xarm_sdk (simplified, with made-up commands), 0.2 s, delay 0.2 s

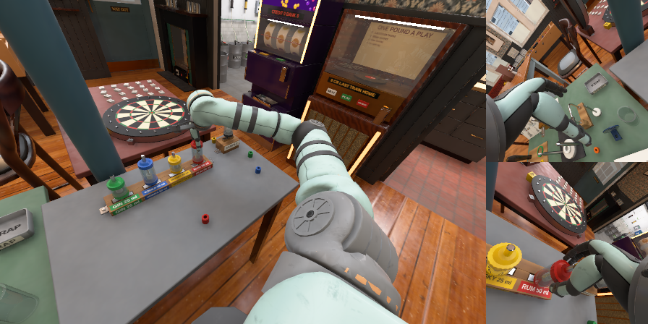R 537 -406 119, -2 0 -100, 87 -50 -1, 48, tips 13 8 104, 18 69 105, 3 69 105. L 515 205 284, 0 0 -100, -100 0 0, 81, tips 13 10 103, 18 -89 104, 3 -90 105. Base. Head -52 37. Camera 118 -69 515, 40 -63 -67, -78 -61 11
right.set_servo_cartesian([536.8, -406.4, 119.5, -179.3, 0.5, 60.0])
right.set_gripper_position(508)
right.move_thumb(12.9, 8.2, 104.3)
right.move_index(18.3, 68.7, 105.0)
right.move_middle(3.0, 69.3, 105.4)
left.set_servo_cartesian([515.4, 204.8, 283.9, 179.9, 0.0, -89.9])
left.set_gripper_position(850)
left.move_thumb(12.7, 10.3, 103.3)
left.move_index(17.8, -89.0, 104.3)
left.move_middle(3.4, -89.5, 105.2)
base.move(0.0, 0.0, 0.0)
head.move(-52.4, 37.1)

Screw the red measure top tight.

right.set_servo_cartesian([536.3, -407.5, 120.1, -179.4, -0.1, 107.1])
right.set_gripper_position(499)
right.move_thumb(13.0, 9.3, 104.3)
right.move_index(17.5, 68.6, 105.0)
right.move_middle(3.1, 68.7, 105.4)
left.set_servo_cartesian([515.5, 204.6, 284.0, 179.9, 0.1, -89.9])
